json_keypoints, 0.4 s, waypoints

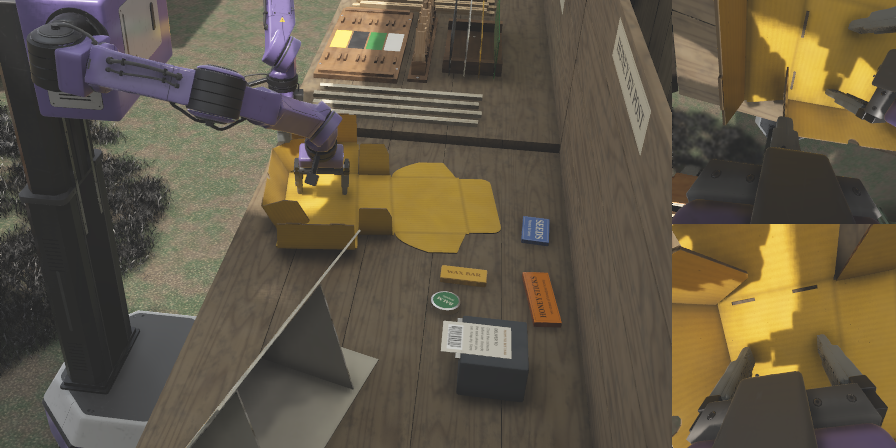R 484 54 19, -4 34 -94, 99 12 0, 91. L 382 130 99, -1 0 -100, 12 -99 0, 0. Base. Camera 750 -1527 1011, -12 82 -56, 99 15 0
{"right": {"points": [488.3, 13.4, 131.6, 428.8, 47.1, 18.6, 538.5, 60.3, 18.7]}, "left": {"points": [382.4, 130.8, 218.6, 382.8, 120.3, 98.6, 380.4, 140.2, 98.5]}, "base": [0.0, 0.0, 0.000]}

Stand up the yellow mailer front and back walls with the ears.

{"right": {"points": [488.1, 13.5, 117.7, 428.8, 47.2, 4.6, 538.4, 60.3, 4.9]}, "left": {"points": [415.4, 134.0, 219.9, 414.5, 123.7, 99.9, 412.1, 143.5, 99.9]}}
